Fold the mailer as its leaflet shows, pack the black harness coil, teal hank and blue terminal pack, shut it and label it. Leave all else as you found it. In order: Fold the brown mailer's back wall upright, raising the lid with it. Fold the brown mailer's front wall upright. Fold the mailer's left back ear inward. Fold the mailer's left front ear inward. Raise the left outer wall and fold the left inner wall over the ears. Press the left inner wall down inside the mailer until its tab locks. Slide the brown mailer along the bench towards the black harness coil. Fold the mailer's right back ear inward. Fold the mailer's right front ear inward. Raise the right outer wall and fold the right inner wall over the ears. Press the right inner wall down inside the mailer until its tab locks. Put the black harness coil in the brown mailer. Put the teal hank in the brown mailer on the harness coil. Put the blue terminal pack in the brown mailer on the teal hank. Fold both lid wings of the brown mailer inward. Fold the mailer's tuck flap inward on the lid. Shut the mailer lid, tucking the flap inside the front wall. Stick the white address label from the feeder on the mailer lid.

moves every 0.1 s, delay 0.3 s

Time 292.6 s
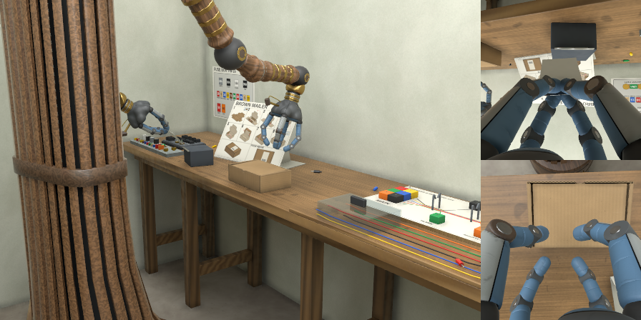C513 R537609768468593480517527595056t500462679i538500679m500538678r463500679e493518705 L421604832575558532435558549001t500510678i509499678m499490678r489500677e331540715

L541498474501497500500
L541498475501497500500
L542498474500497500500
L542497474500497500500
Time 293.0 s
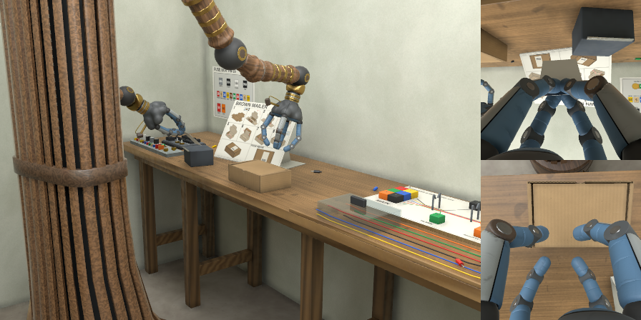C513 R537609768468593480517527595056t500462679i538500679m500538678r463500679e493518705 L440604821574558536433558546001t500510678i509499678m499490678r489500677e330539712

L541497475500497500500
L541498475500497500500
L541498474500496499500
L541498474500497499500
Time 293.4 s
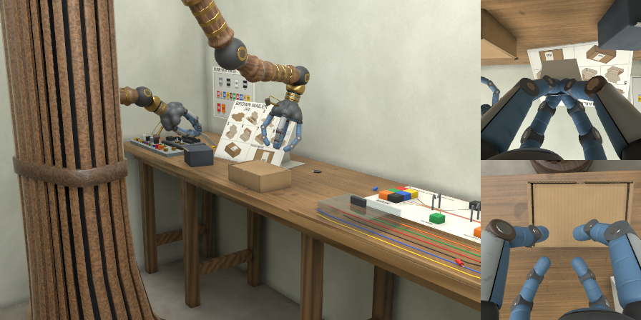C513 R537609768468593480517527595056t500462679i538500679m500538678r463500679e493518705 L459603810572558539430557543001t500510678i509499678m499490678r489500677e334540711

L539498473500497500500
L537498473
L535499472500498500500
L533499470
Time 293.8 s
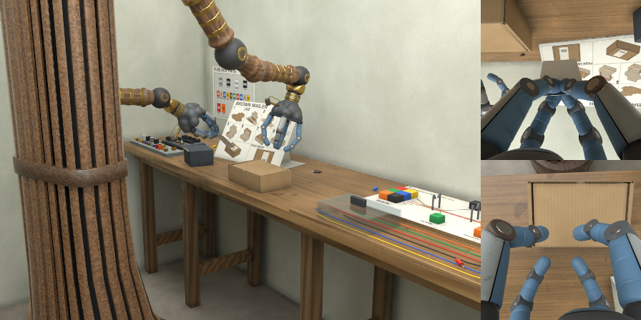C513 R537609768468593480517527595056t500462679i538500679m500538678r463500679e493518705 L479602796570557543428558539001t500510678i509499678m499490678r489500677e342541712

L531499469
L530499468
L529499467i476501483
L528499466
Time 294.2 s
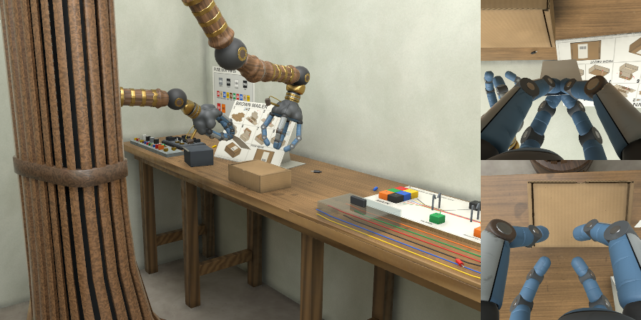C513 R537609768468593480517527595056t500462679i538500679m500538678r463500679e493518705 L492602785569557544428558538001t500510678i509499678m499490678r489500677e348541715

L528499466
L528499467m503519488
L528499467
L521499474499500500500t500485490i475500482m503521486r521500486
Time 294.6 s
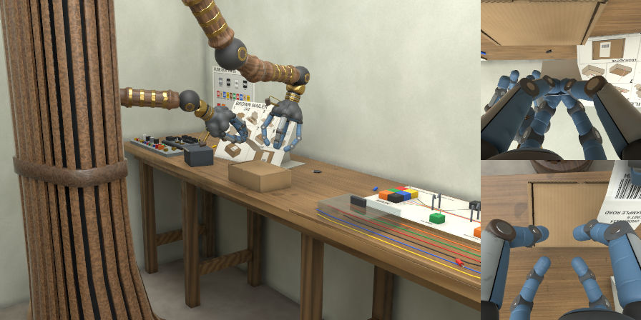C513 R537609767468593480517527595056t500462679i538500679m500538678r463500679e493518705 L507602768569557545428558538001t500510678i509499678m499490678r489500677e356541721

L509499488
Lt500483489i472500479m503524484r524500484
Lt500486491i476500483m503519488r519500487
hold
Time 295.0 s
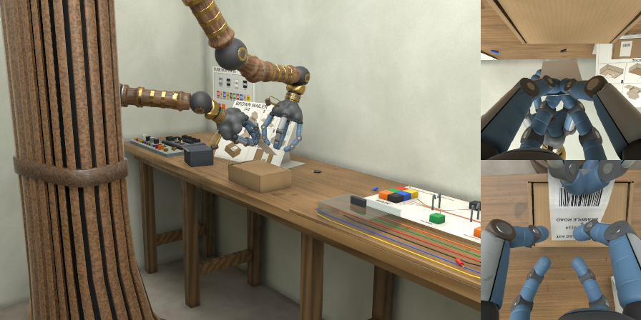C513 R537609768468593480517527595056t500462679i538500679m500538678r463500679e493518705 L515602759569557545427558537001t500510678i509499678m499490678r489500677e364541728

hold
hold
L499500500
hold
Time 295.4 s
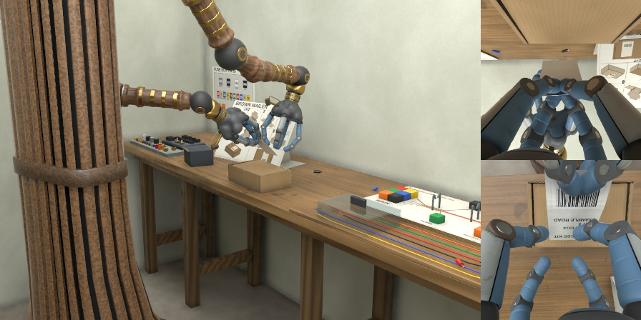C513 R537609767468593480517527595056t500462679i538500679m500538678r463500679e493518705 L514602759569558544428558537001t500510678i509499678m499489678r489500677e363541727

L498499500
hold
hold
R496500500 L500509501500499500500
R494501501 L501518502500498500500
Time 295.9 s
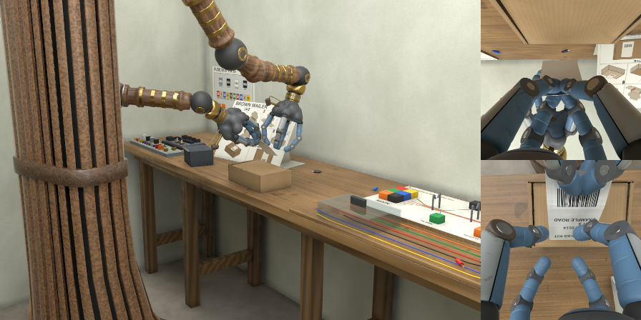C513 R537609767468593480517527595056t500462679i538500679m500538678r463500679e493518705 L514602759569558544427558537001t500510678i509499678m499490678r489500677e363541727

R493501501 L502520503500498500500
R492501501 L502519502500498500500
R492501500 L500518501500498500500
R492501500 L498516500t500485490i474500481m503520487r521500486
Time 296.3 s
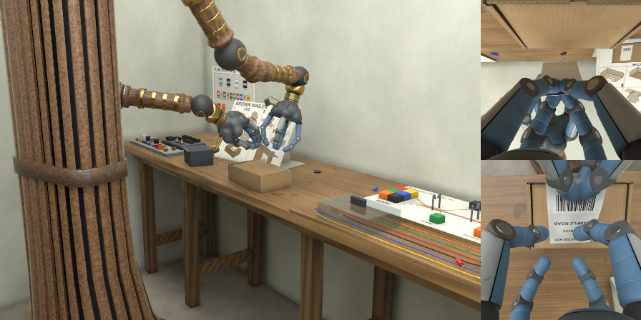C513 R535610768468593480517527595056t500462679i538500679m500538678r463500679e492519705 L515609760568558546427558536001t500510678i509499678m499490678r489500677e367540730

R492500501 L496513498t500486491i476500483m503519488r519500488
R493501501 L495511497
R493502500 L494511497
R492505499 L494511497
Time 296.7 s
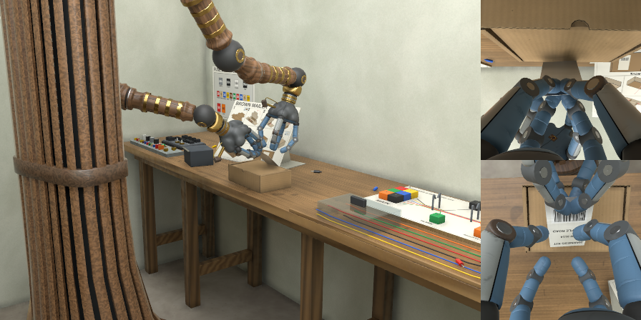C513 R532611769468593480517527595056t500462679i538500679m500538678r463500679e490520704 L515616760567558547426558534001t500510678i509499678m499489678r489500677e370539732

R491509498 L495511496
R491514497 L495511496
R492517496 L494511497
R492518496 L494510497
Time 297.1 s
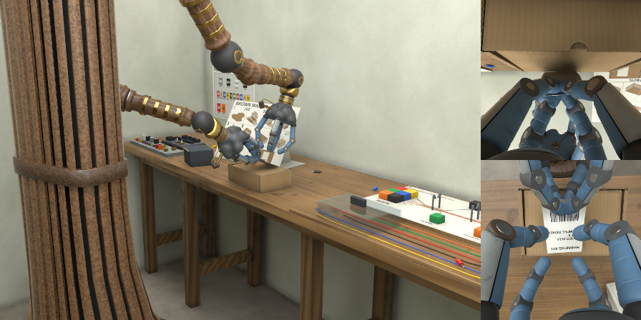C513 R529614768468593480517527595056t500462679i538500679m500538678r463500679e489521704 L513622759567558547426558534001t500510678i509499678m499489678r489500677e371539732

R494517497 L496506498
R496514497 L498501499
R498511498
R498509499
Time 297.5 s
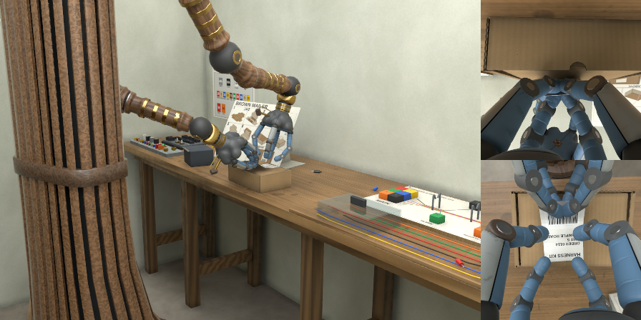C513 R527622767468593479517527595056t500462679i538500679m500538678r463500679e488521704 L512626758567558547426558535001t500510678i509499678m499489678r489500677e371539732

R498504499m499500501 Li475500482
hold
R497503498m497502502r497503502 Lt500484490i472500480m503521486r522500485
Rm497503502r496504502 Lt500482488i469500477m503524484r525500483
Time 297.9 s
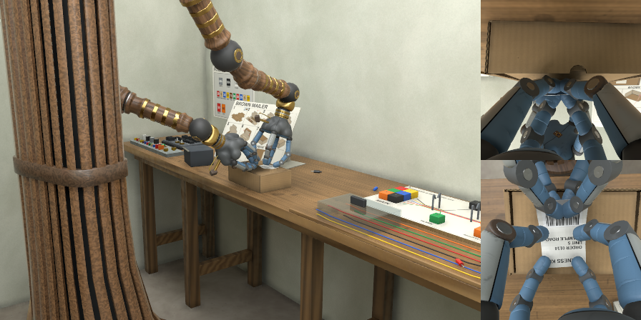C513 R527625767469593480517526595054t500462679i538500679m502536677r465498677e489519705 L512626758567558547426558535001t500510678i509499678m499489678r489500677e371539732

Rm497504502 Lt500485490i475500482m502520487r521500486
Rm496505502r495505502 Lt500495497i491500495m501507496r507500496
Rm496505503r495506503 L499498500t500501500i501500500m500499500r499500500
Rm496506503r494506503 Lt500502500i501500500m500499500r499500500
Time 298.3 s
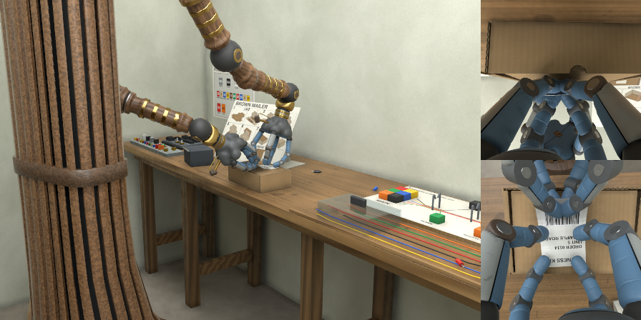C513 R527625767469593480517526595053t500462679i538500679m502535678r465497677e489520705 L512626758567558547426557535000t500510678i509499678m499489678r489500677e371539732

Rm495506503r494507503 L498498500t500502500i502500500m500498500r498500500
Rm495507503r493507503 L498498500t500503500i503499500r498500500
L498498500t500508500i510500500m501493500r493500500
Rm495507503r492508503 L498497500t500509501i512500500m501492500r493500501
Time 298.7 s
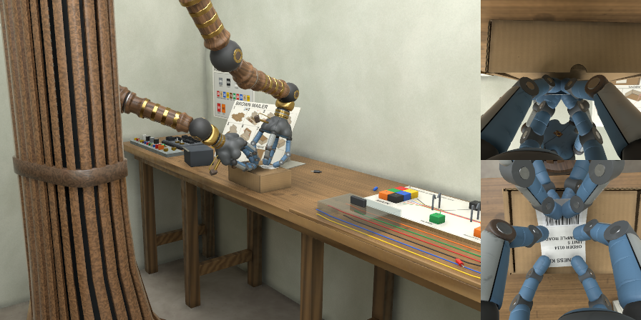C513 R527625767469593480517526595054t500462679i538500679m502535678r464498678e489520705 L512626758567558547426558535005t500511678i511500678m499487678r487500677e371539732

Rm494508503 Lt500510502i513499501r495500501
Lt500510503i514497503m501497501r498500501
Rm494509503r491508503 Lt500510504i514496504r499500501
Rm494509503r490508504 Lt500509504i512496504
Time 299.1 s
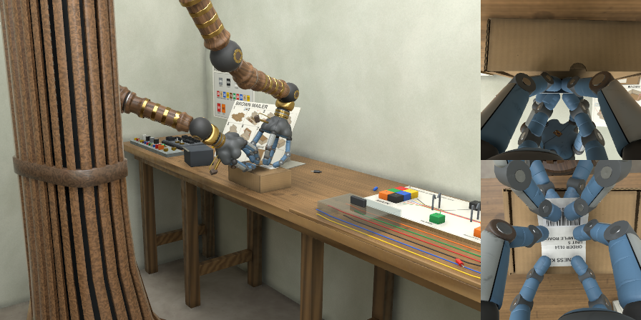C513 R527625767469593480517526595053t500462679i538500679m501535678r465499678e489520705 L512625758567558547426558534015t500515676i514502676m499481678r481500678e371539732

Rm494509503 Lt500499500i501500500m500503499r502500499
Rm494509503r489506504 L496500499t500496498i496501498m500505497r505500497
Rm493509503 L491499494t500498498i497502499m500501498r501500498
Rr488506504 L484498488t500503499i502502500m500494500r495500500
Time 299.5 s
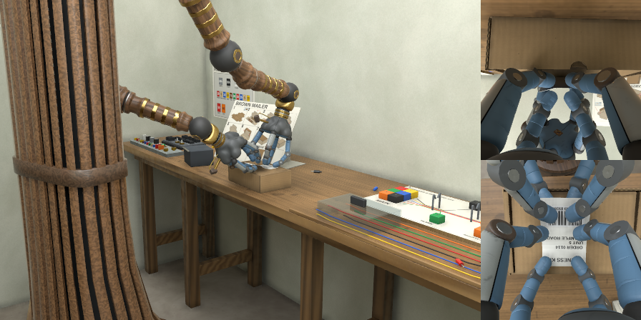C513 R526625767469593480517526595055t500462679i538500679m501537678r464501678e489520705 L512625758567558547426558535025t500524680i525498678m500479679r479500679e371539731

Rm493511503 L479497484t500505499i506501501m500490502r490500502
Rm493512504r485506504 L476497485500500500500t500504499i506500501m500491502r491500502
L478496495500505501500i504500501
Rm494512504r485504504 L481497506500510502500
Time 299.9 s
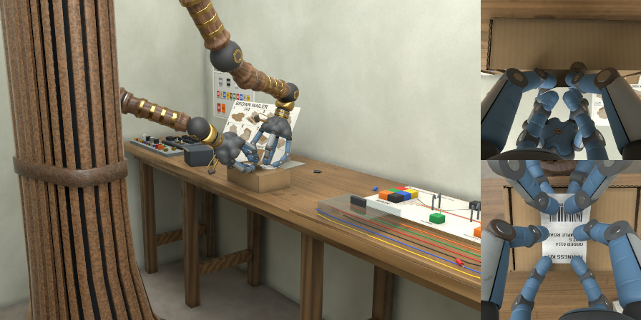C513 R526625767469593480517526595053t500462679i538500679m501535678r466501678e489520705 L508625755567558547426558535027t500525679i523500677m500479677r479500677e365541727

R500505499 L485497513500511502500
Rr485503504 L490497515500511502500
Rm496512504 L492497515500511502500
Rr485503505 L492497514500510502500
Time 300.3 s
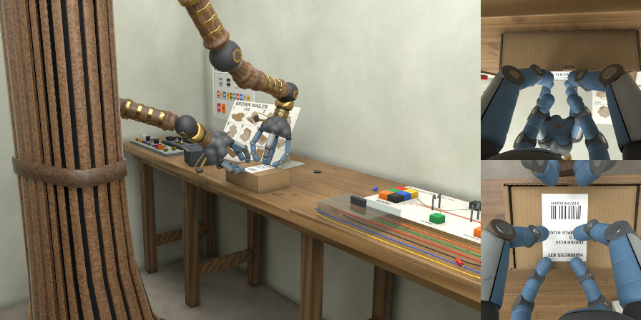C513 R526625767469593480517526595055t500462679i538500679m498537678r464502678e489520705 L499624754570560540428556542037t500528678i528500678m500472679r472500679e353541719

Rr484503505 L491497513500510502500
Rm496513504r484502505 L491498513499511502500
Rm496514504 L493499515499511502500
Rr483502505 L494499516500511503500
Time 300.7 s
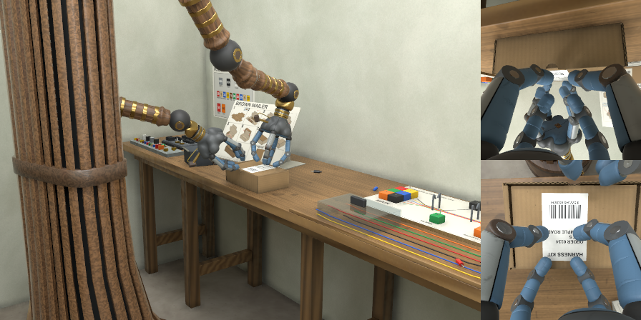C513 R526625767469593480517526595054t500462679i538500679m499536678r464501678e489519705 L495622761573562528434554552037t500528678i528500678m500472679r472500679e349541718

L494499516500512503500
Rm497515505 L493499516499512503500
Rr482501505 L493500521499515503500
Rr482501506 L493501527499518504500
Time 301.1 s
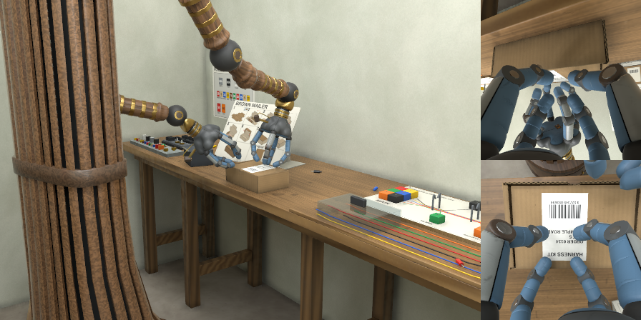C513 R526625767469593480517526595054t500462679i538500679m499536678r464501678e489520705 L492622767574565515442552563037t500528678i528500678m500472679r472500679e348542721

L493502529499519504500
Rm497516504 L495507525499516503500
Rm497516504r482501505 L498514518499512503500
L501518508500507502500
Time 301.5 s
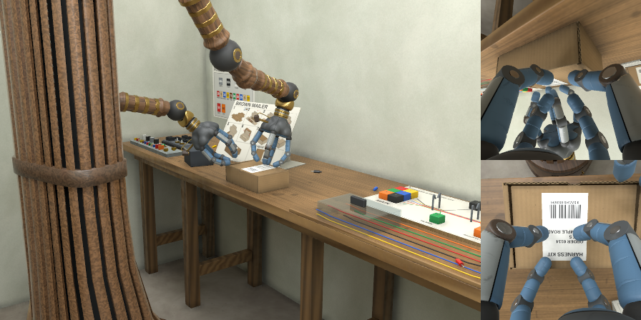C513 R526625767469593480517526595055t500462679i538500679m499537679r463501679e489520705 L489623777573569496456551574037t500528678i528500678m500472679r472500679e356541728

Rm498514504 L503519501
L504519499i507505504
Rm500513504 L505517499i513508508
Rm502512504 L504513498i521510512
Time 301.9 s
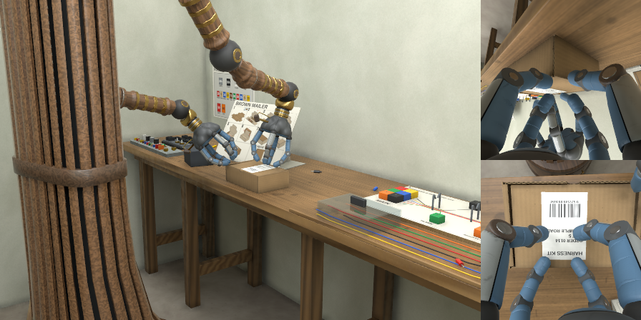C513 R526625768469593480517526595057t500462679i538500679m498539679r462500679e489520705 L488628783569570484467551579037t500528678i520492673m500472679r472500679e363540735

Rm503511504r486501504 L504510498i526513516
Rm504511504r487502504 Li531515517
Rm505510504 Li535517519
Rr488502504 Li540519519
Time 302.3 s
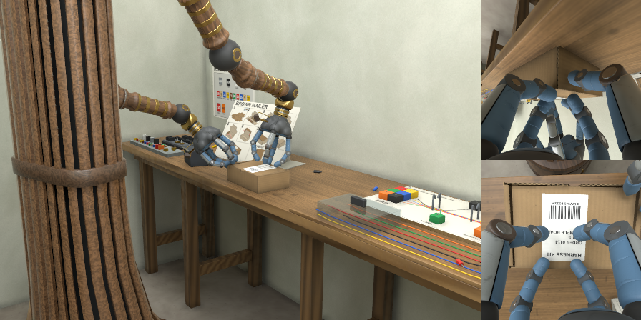C513 R527624768470593481517525595058t500462679i538500679m496540679r460500680e489519705 L489631783569570484467551579037t500528678i510488667m500472679r472500679e365540736

R496507495500500500500m506510504 Li544521520
R494507494502501498500m507510503r488502503 Li545522518
R492508492502501497500m507509503r489502503 Li547524518
R489508490501500498500m507507502 Li549526517
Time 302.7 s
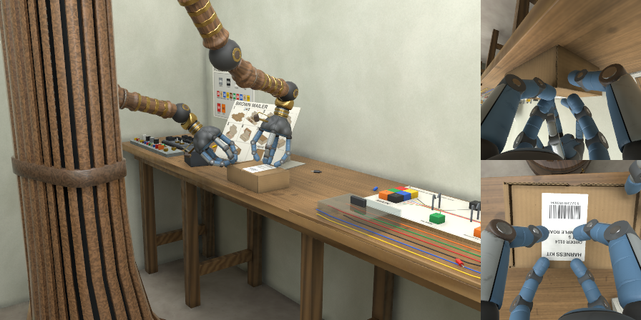C513 R526624768472594482519524595058t500462679i538500679m497540680r460500680e488521704 L489630784569570483467551579037t500528678i513488670m500472679r472500679e365540736

R486508489500500499500m508505502r492499502 Li551527516
R484509488500500499500m504502501r494497502 Li553528516
R483509487501500500500m502500501r496496502 Li554530515
R483509487501500500500m500499500r498496501 Li555531514
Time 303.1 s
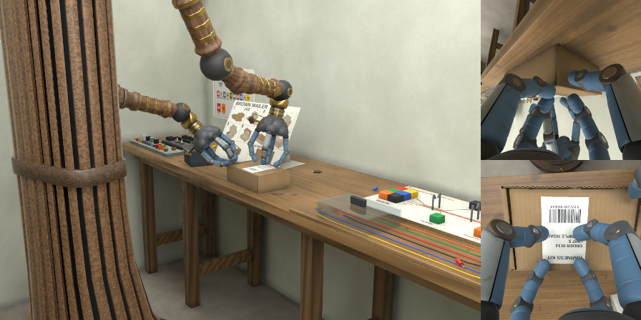C513 R523625765478597486521519596063t500462679i538500679m504545681r456504680e480528696 L489629784569570483467552579037t500528678i514490671m500472679r472500679e365540736

R484509487500500500500m499498500r499496501 Li557532514
R485508488500500501500m498497499r500496501 Li558533513
R490507492m497497499r501496501 Li559534512
R495507495499500502500m497497499r501497501 Li559536512
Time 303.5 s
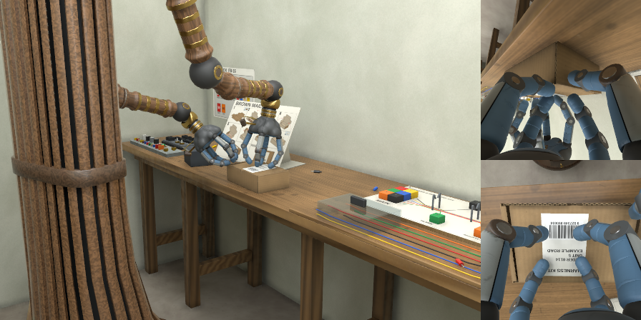C513 R517625762482598489522515596061t500462679i538500679m504543681r456502680e472533687 L489629784569570483467552579037t500528678i516491671m500472679r472500679e365540737

Rr501497501 Li559537511
Rm498498500r501498501 Li558538511
R498505497m498498500 Li558539511
R493505494500500501500m498498500r500500501
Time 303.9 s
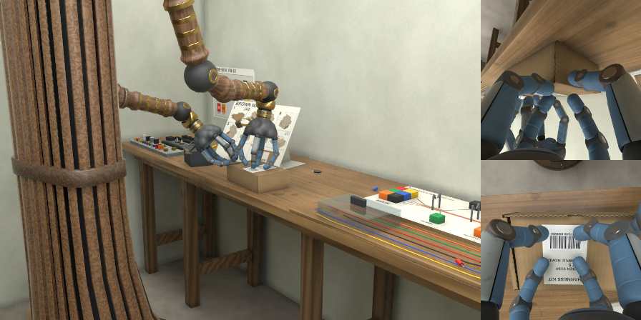C513 R515626760483598489522515597057t500462679i538500679m502539679r461498679e470535684 L489629784569570483467552579037t500528678i518491672m500472679r472500679e365540737

R488505491500500500500m498499500
R486506490501500499500r499501501
R486505491501500499500
R485505490501500499500r498501501
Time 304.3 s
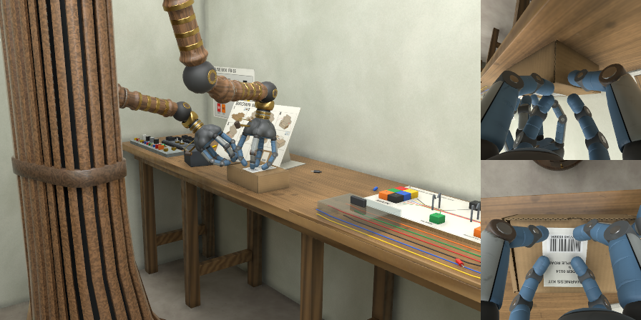C513 R512626758484598490522513597055t500462679i538500679m499536679r463499679e468536682 L489629784569570483467552579037t500528678i518491672m500472679r472500679e365540737

R486505490501500499500m501501501 L501517494
R486505491501500499500m501502501r497500501 L501513494
R488505492 L500508495i558539511
R492505494r497499501 L498499495
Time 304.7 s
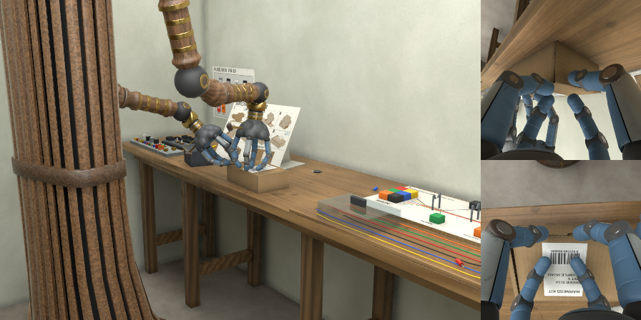C513 R507627755488599492522510597055t500462679i538500679m499536679r463501679e462539675 L490628784569570483467552579037t500528678i519492672m500472679r472500679e365540737

R495503496500501501500r497498501 L495492496i554538507
R496498497500501500500m502503501 L489488498i548534504
R497491497r497497502 L482485500i540529501
R501481501m501501500r499499500 L475479503i492493500
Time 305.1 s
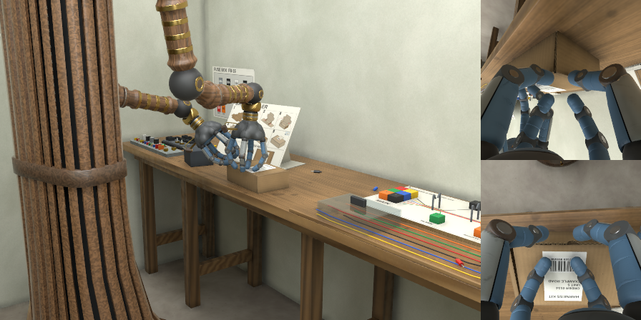C513 R505627754489599494523509597055t500462679i538500679m499537679r463501678e459540671 L490623783569570484466551579037t500528678i535506680m500472679r472500679e363540735

R506472504m500499499r502500499 L467477505i463475498
R513468508498500503500r502501499 L465481505i462474496
R518467511496500506500 L470484505i476484495
R521467514495500507500m499500500 L484491503i489493497
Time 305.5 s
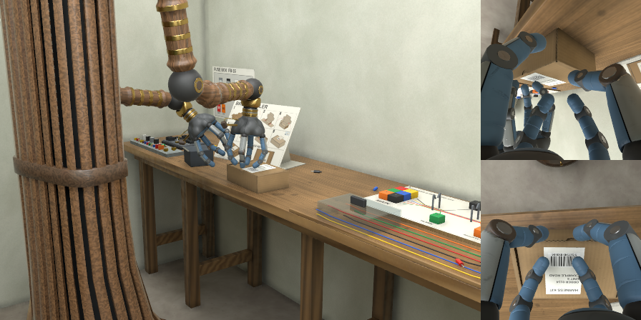C513 R506620755489599494523509597057t500462679i538500679m501538679r461499679e458540670 L479615785569571485466550580037t500528678i552517684m500472679r472500679e354542729

R521469514496500506500 L496498502
R513481508
R503494501499500501500
L498499497
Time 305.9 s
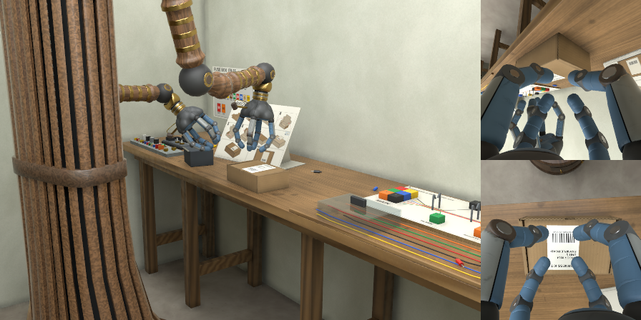C513 R515604761480597488522516596056t500462679i538500679m500538678r462500679e468536682 L472611787569571485466550580037t500528678i528501679m500472679r472500679e350542725

R498500498
hold
hold
R500501500 L501501500
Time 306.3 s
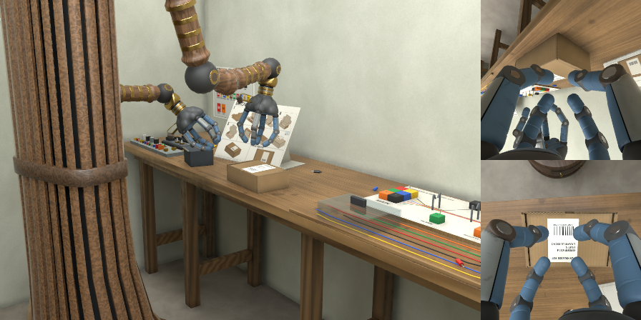C513 R515603760480597487522517596056t500462679i538500679m500538678r462500679e469535683 L471611787569571485466550580037t500528678i528500679m500472679r472500679e350542725

R499501499 L501501500
hold
hold
hold
